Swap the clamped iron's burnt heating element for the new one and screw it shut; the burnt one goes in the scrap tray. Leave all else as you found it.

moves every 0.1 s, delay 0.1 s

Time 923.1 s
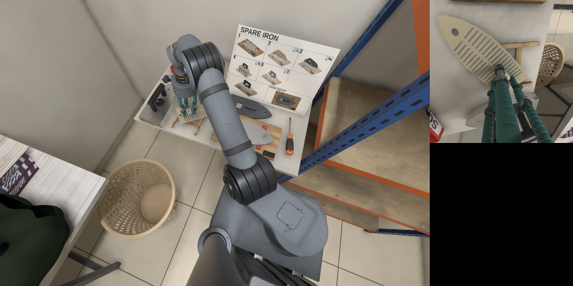C566 R468682374496599491533492406036e492579335

hold
hold
hold
hold
hold
R500494500
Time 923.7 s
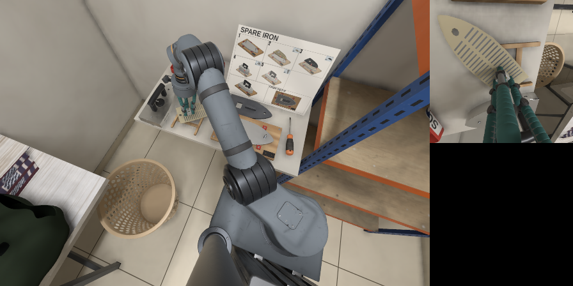C566 R468682374496599491533492406027e492579335

R500487500
R500480500
R501476499
R506470498500502500500
R514467495500506499500e509477486
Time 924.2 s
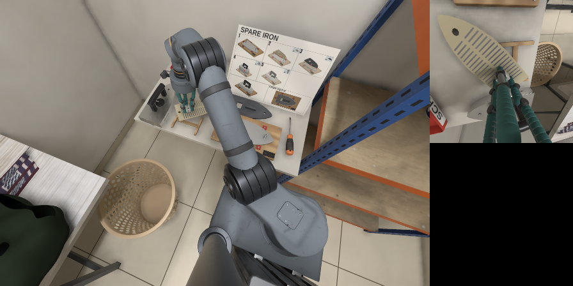C566 R468675374496600491533493406027e493574333

R529470488501512498500e514471480
R543476481501516497500e521466476
R553484478501519497500e525468474
R557491477501521497500
R557497476501521497500
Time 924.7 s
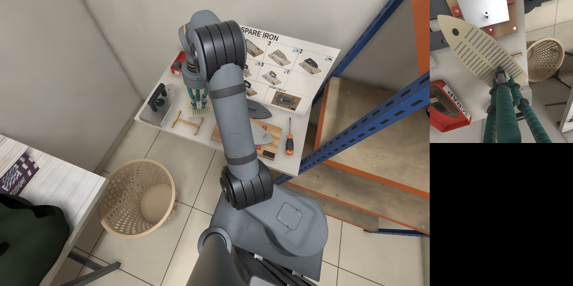C566 R489660365496600495506495400027e505555318

R555500477502520497500
R551503479501519497500
R546506481501517497500
R540510484501513497500
R532513487501510498500
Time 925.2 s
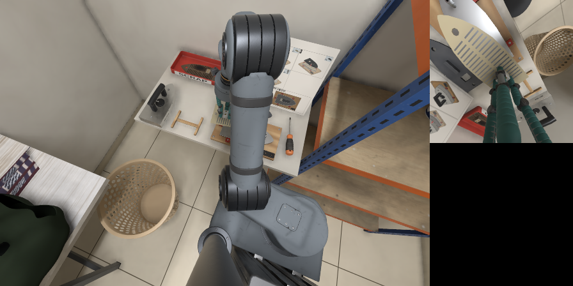C566 R516662354499600500472499404026e517548310

R523517491500507499500
R514518495500504499500
R506512498500502499500
R501504499
hold
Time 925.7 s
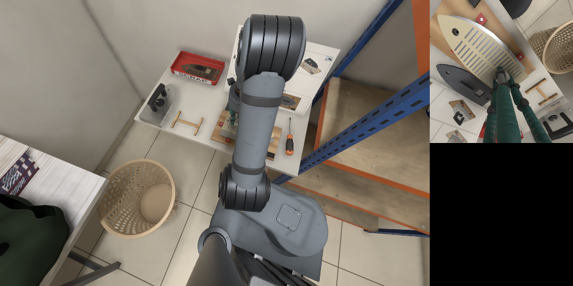C566 R524669350500600500463500407026e520550312

hold
R502503501500499500500
R503505500500498499500
R502506500
R500505500
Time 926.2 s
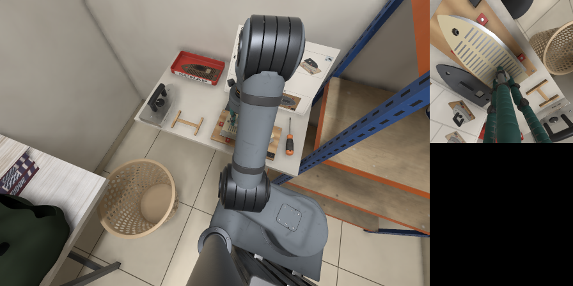C566 R525670350501600500464501407026e520551313

R500505500
R500505500
R500505500
R500504500
hold
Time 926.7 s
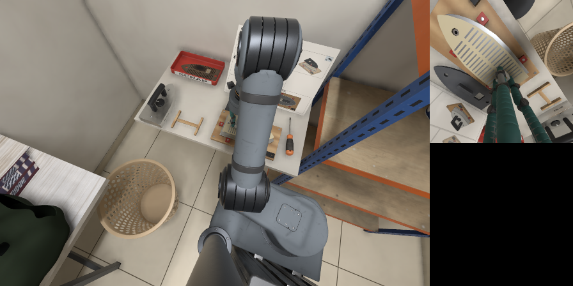C566 R525673350501600500464501407026e520553315

hold
hold
R500505500
R500510500
R499511500
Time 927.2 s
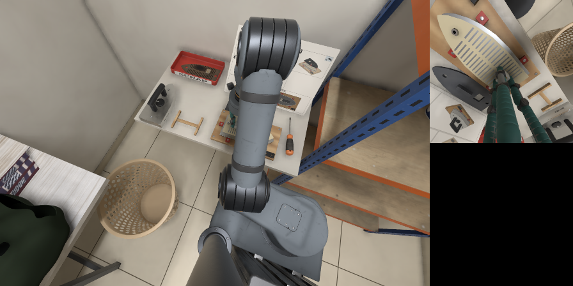C566 R525676350501600500465501407026e520554316

R499510500
R500509499
R500507500501500500514
hold
hold
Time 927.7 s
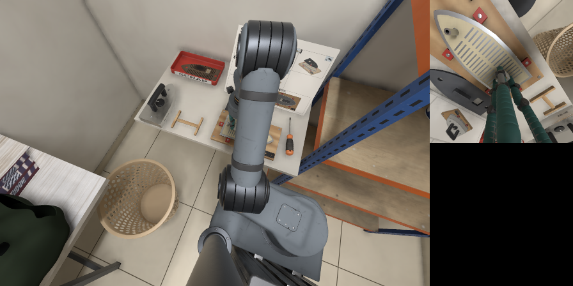C566 R525679350501600501465501407029e520556318

hold
hold
hold
R500489500
R500475500
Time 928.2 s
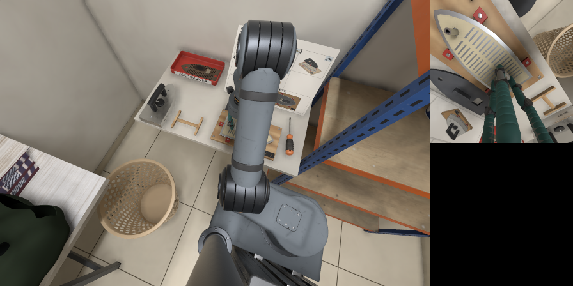C566 R525679350501600501465501406040e520556318

R500467500
R501465501500501500503
R504460506
R507455512
R514458522
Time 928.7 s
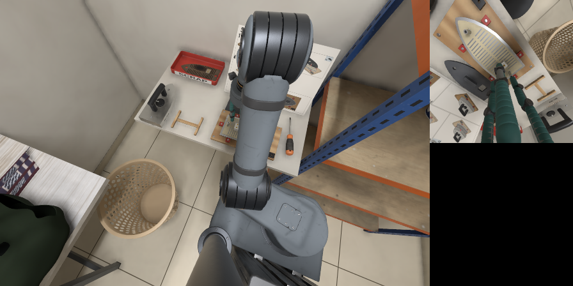C566 R526659352501600502464502407044e520547308

R521467533499500501500
R527484542499501501500
R529501545
R526519539
R520532530e514526535
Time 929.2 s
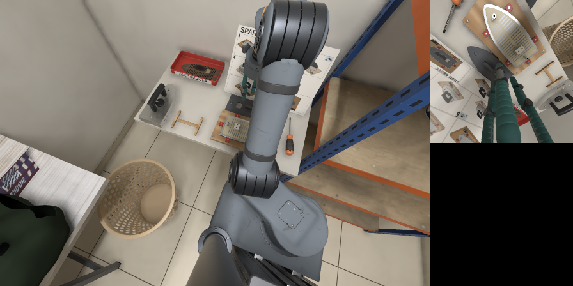C566 R538650370501600500463500407044e528548316

R512538520
R507539512501501500500
R504536506
R503533504
R501527502
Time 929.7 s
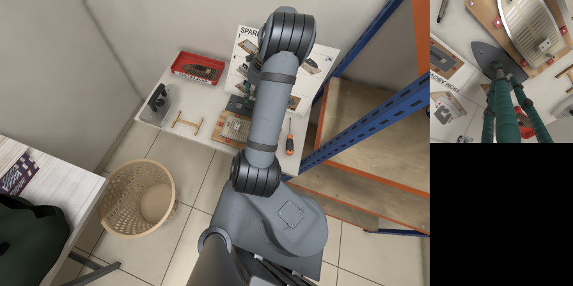C566 R544669378500600500462500407044e533560331

R500521501
R500512500
hold
hold
hold
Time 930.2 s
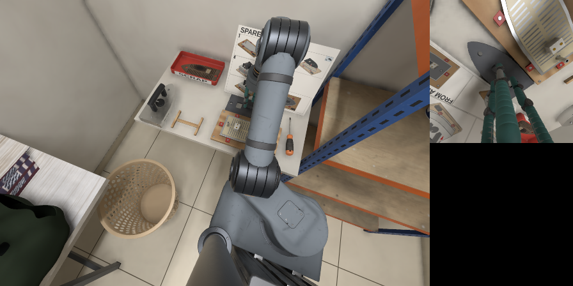C566 R544677379501600500462501407044e534565334

R501509500
R502518500500499500500
R502519500
R501514500500500500466
R500508500
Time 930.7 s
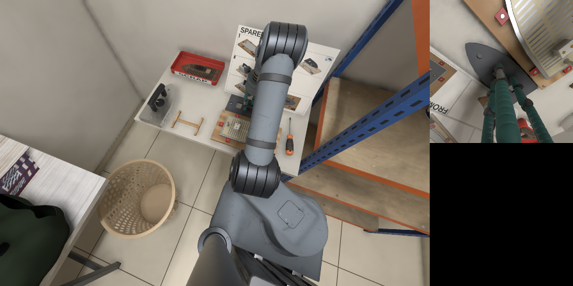C566 R545684379500600500463500407043e535569337

hold
hold
hold
hold
hold
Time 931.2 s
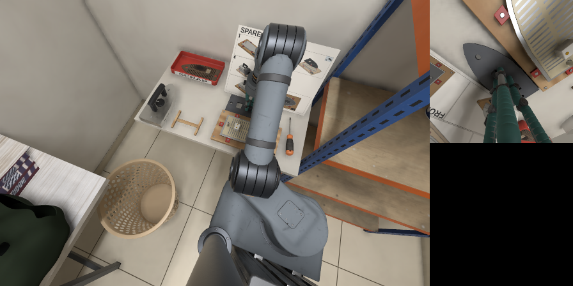C566 R545685379500600500463500407023e535570337

hold
R500492500
R500483500
R500471501
R499461499
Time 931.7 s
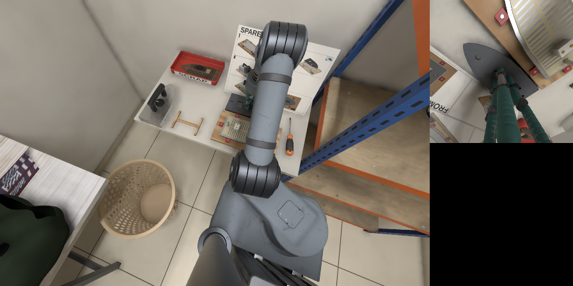C566 R545679378501600500463500407023e535566335

R499458493
R498461485
R495470469
R492479454
R490488448
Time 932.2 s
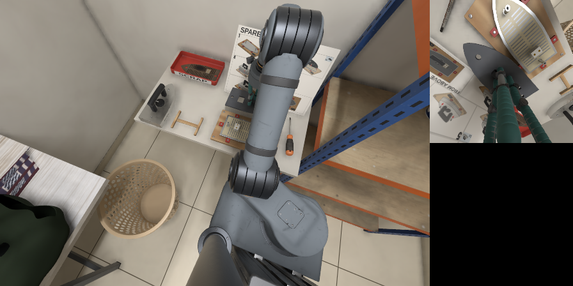C566 R543663369501600501463501407023e532555324

R491495450
R493502457
R495506464e494496480
R496511474
R497514483
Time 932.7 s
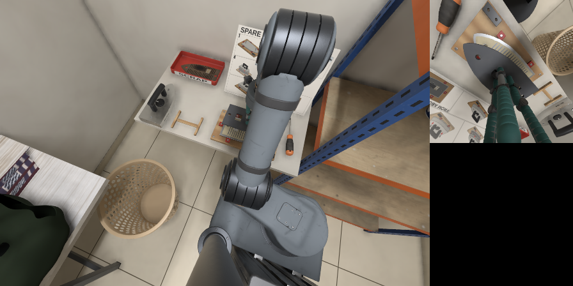C566 R539664346501600500463501407023e527547308

R499509492
R500501498
hold
hold
R500499499501499501500
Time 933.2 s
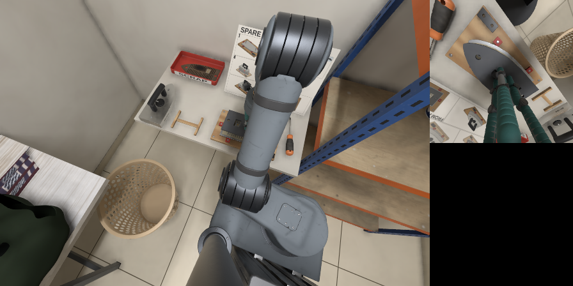C566 R538668343501600500463500407023e527548308

R501502499501498502500
R501503499
R501503500
R500503500
R499502499
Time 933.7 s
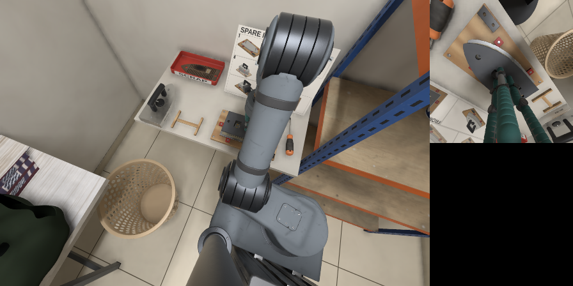C566 R539671343500600500464500407023e529549310

R499501499
R500500500
R500499500
hold
hold
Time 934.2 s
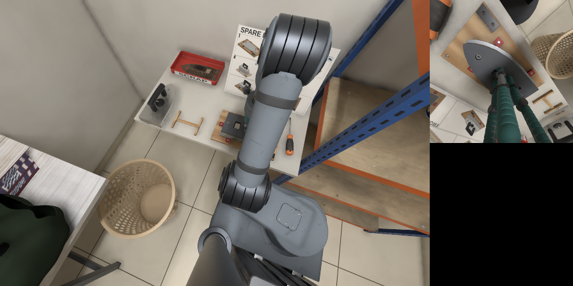C566 R539672343500600500464500407023e529550311

R500497499
hold
R500497499
hold
R500497499
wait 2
R500501500
R500506500500501501500
R500508500
R500506500
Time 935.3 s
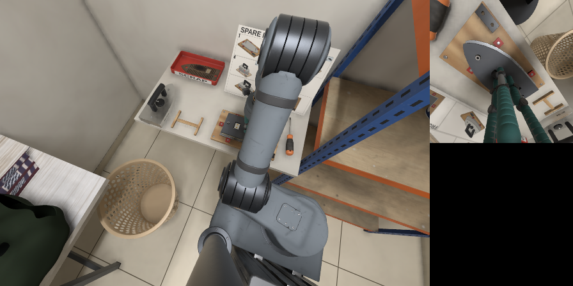C566 R539675343499600500463500407023e530552313

R500504499
R500505499500500500515
R500503500
R499502500500500500500
hold
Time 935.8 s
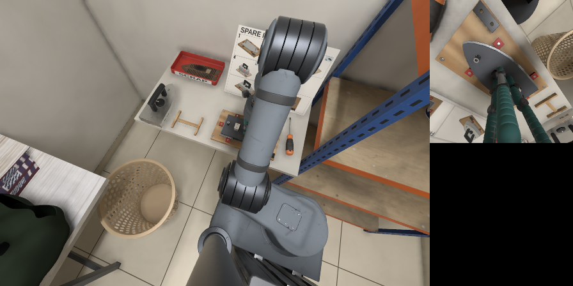C566 R539677343499600500463500407028e530553315

hold
hold
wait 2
R500489499
R500475500500499500500
R496466501500494500500
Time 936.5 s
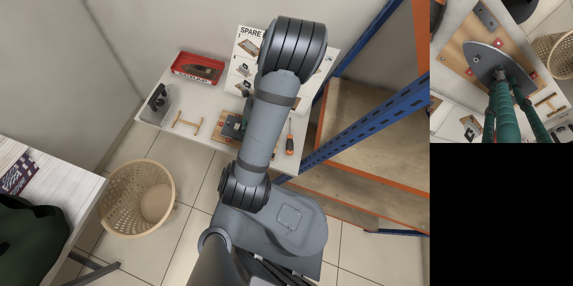C566 R539676343500600500463500407038e529552313

R490464503500486501532
R479463508500473502500
R469463512501461502500
R459469516502453502500
R452478518502449502500
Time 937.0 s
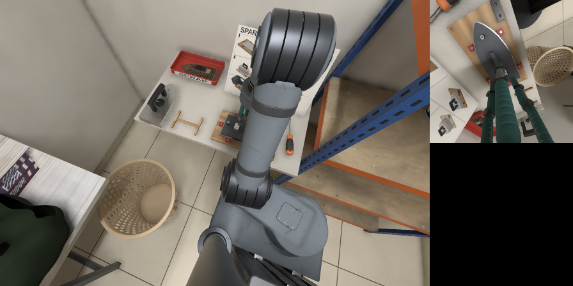C566 R530656346498600502500502400050e523543302

R449486520502448502500
R450490521503448503500
R451493520504449503500
R452495519505449502500
R452497518506448502500e482509513
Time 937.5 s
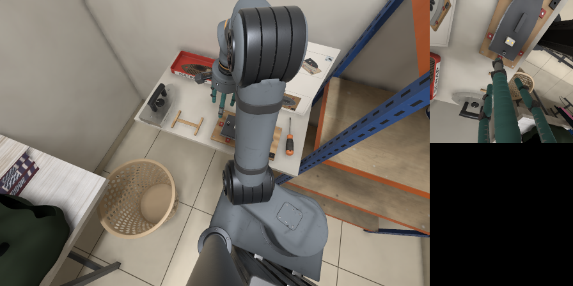C566 R505648357493600503581507442070e515543305

R451499519506448502500
R451499519506449502500
R453500519507449501500
R453501520508449501500
R451502520508449501500
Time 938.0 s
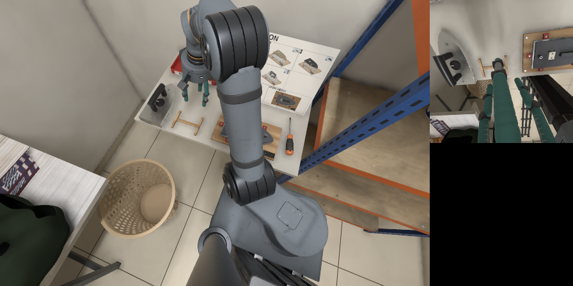C566 R479646367489599505594509534070e505549313

R449503520508450501500
R449504521509451501500
R452506520509455501500
R455507518508460501500
R461509515507467500500
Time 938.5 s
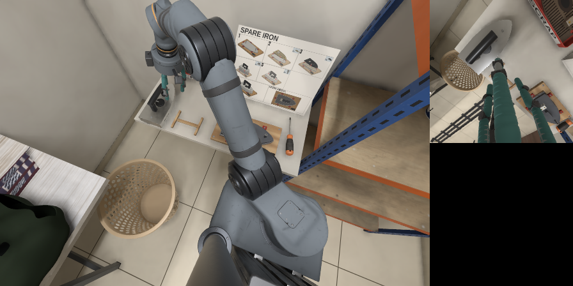C566 R453648378484598507530498595070e494561325

R468512513506473500500
R476516511504482501500
R484516508502491501500
R491510504501496501500
R497504501501499501500
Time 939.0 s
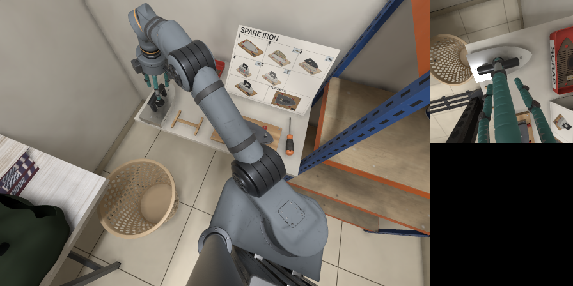C566 R437655385482598507487490599070e485578332

R500500501
hold
R500500501
hold
hold
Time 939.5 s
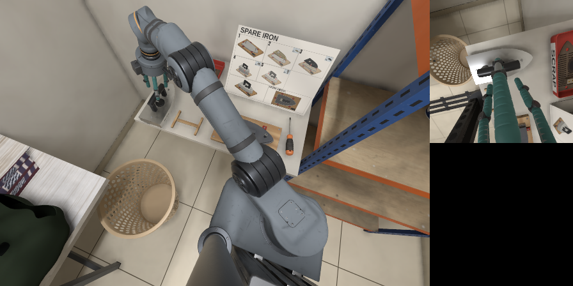C566 R437656385481598508486489599070e486578332

hold
R499500501
hold
hold
hold
R498509500
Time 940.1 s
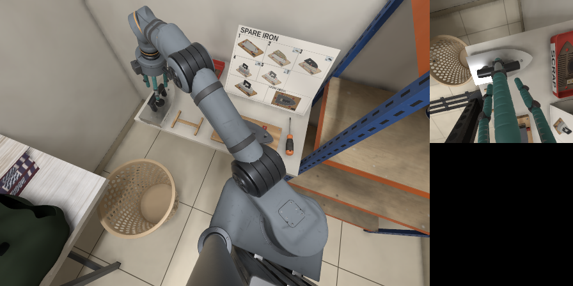C566 R437656385481598508486489599070e486578332

R496518501500501500500
R494522501
R495521501
R496516501
R497512501500500500460
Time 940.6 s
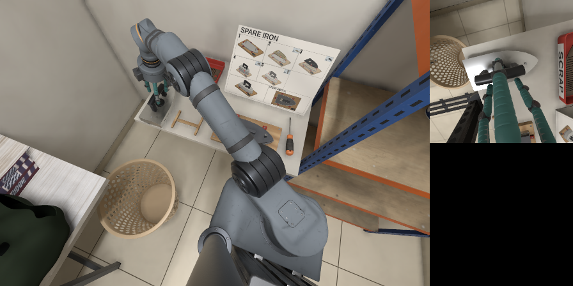C566 R434666386481598508487490599070e483584334

R498506501500500500460
R500502500500500500460
R500499500501500500462
hold
R500500500500500500500
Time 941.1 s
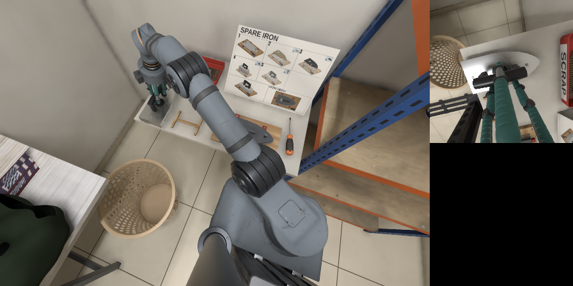C566 R434667386481598508487489599046e483585334

hold
hold
hold
hold
hold
R500491501
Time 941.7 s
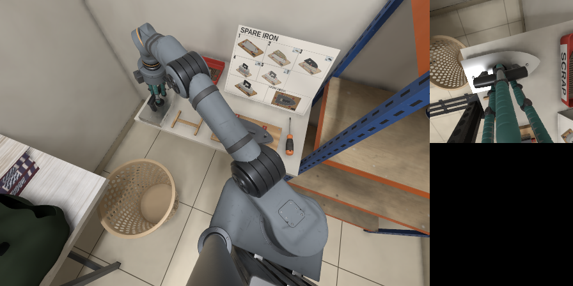C566 R434667386481598508487489599039e483585334

R501481500
R502476499
R504477497500501501500
R507478497500504501500
R510478496500507500500
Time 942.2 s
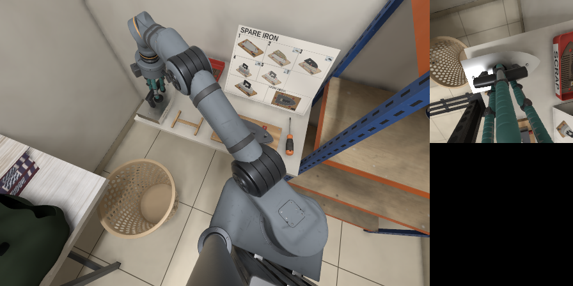C566 R436657385481598509490489599039e485578332

R516477494500509500500e506473487
R520478491500510500500e510469484
R525481488500511499500
R529484487500512499500
R531488488499513500500
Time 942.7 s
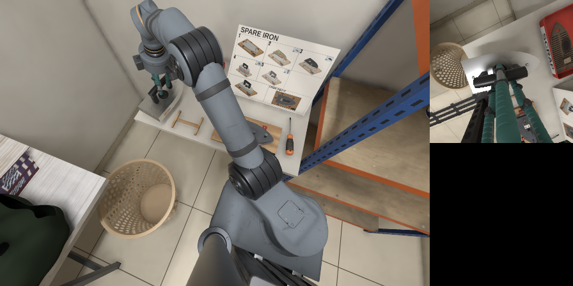C566 R446647381483598513507488599039e490565325

R531490487499513500500
R531492487499513499500
R530494487499513499500
R529495488499513500500
R529495488500513500500
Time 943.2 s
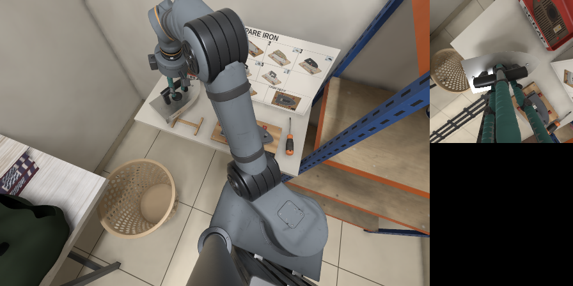C566 R464643374486598516534489593039e501550314

R529496488500513500500
R529496488499513499500
R528497488499513499500
R528498489500513500500e508492484
R528498488500513500500
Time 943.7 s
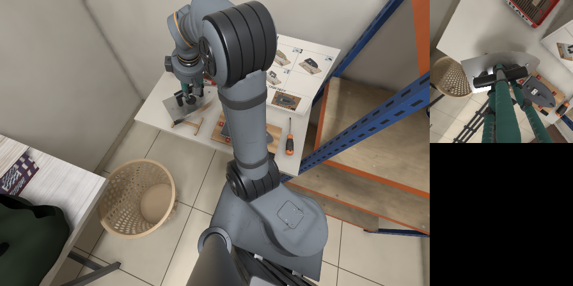C566 R479642367490598519556489582039e507544305

R528497487499513499500
R528498488499513499500
R529499489500514500500
R529499489500513500500
R529498488500513499500
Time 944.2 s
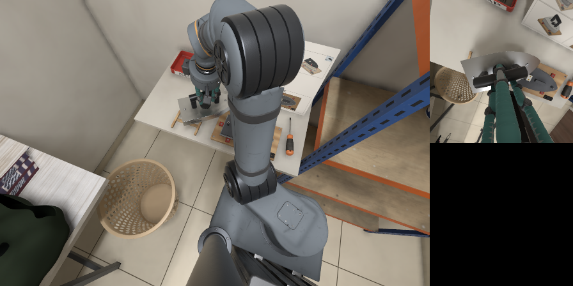C566 R494641361495598521575489566039e513540297

R529499488500513499500
R528500488499513500500
R530500488499513500500
R531500488500513500500
R530501487500513500500
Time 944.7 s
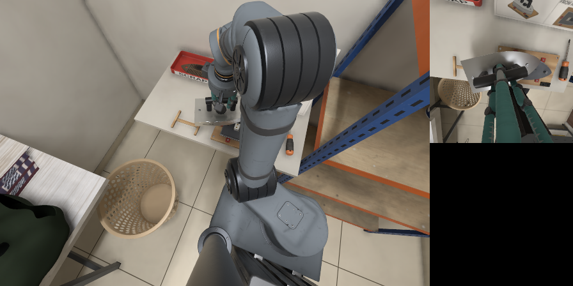C566 R510642354501598521589490545039e518538290

R529502487500512499500
R527502488500511499500
R526502489499511500500
R525503490499510500500
R523504491500508500500
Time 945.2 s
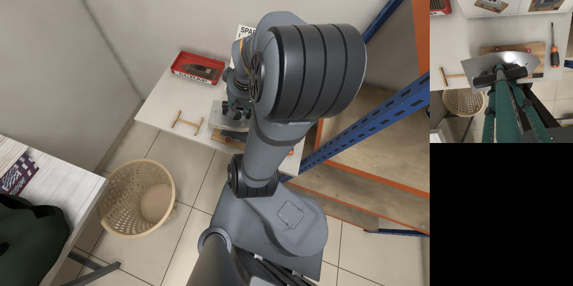C566 R525644348505598520596490526039e522537286

R520504492500507499500
R517505492500507499500
R515507493500506500500
R513508495500504500500e499501504
R510509496500502500500e497501506
